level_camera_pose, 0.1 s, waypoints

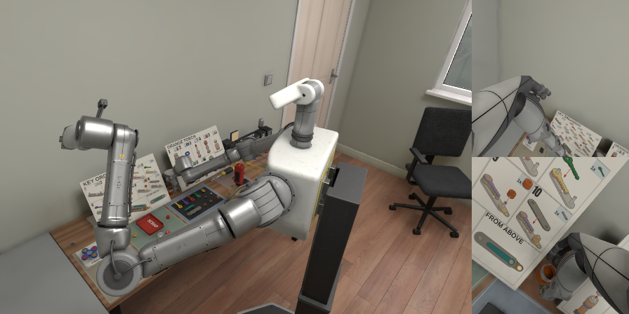R -313 1114 1408, 0 100 0, -78 0 63, 55, tips 13 15 134, 26 86 135, 7 87 135, -11 43 71. L -422 503 867, 7 62 78, 100 -5 -6, 104, tips 9 10 133, 25 -112 135, 6 -113 135, -11 -113 131. Base. Camera 1152, 3 53 85, 100 -5 0
R422779602500600500422500563055t500500500i500500500m500500500r500500500 L394626467507562578600495494104t500500500i500500500m500500500r500500500 B500500500

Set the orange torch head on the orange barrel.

R422781602500600500423500564055r500500499 L395626467507562578600495494104
